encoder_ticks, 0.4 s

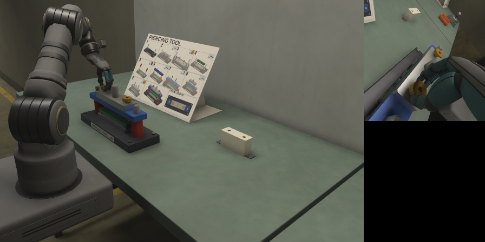R joints -45 42 15 64 -31 107 146, 374 307 147, 0 0 -100, 5 -100 0, 23, tips 13 21 104, 21 56 105, 6 56 105. Torso joints 545. Base. Camera -134 -708 500, 60 70 -40, 77 -64 2
1533,2521,2222,2775,1699,3261,3710,23,13,21,104,21,56,105,6,56,105,545,0,0,2048

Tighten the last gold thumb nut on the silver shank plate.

1529,2532,2218,2757,1707,3275,3725,8,13,24,104,20,53,105,6,54,105,545,0,0,2048
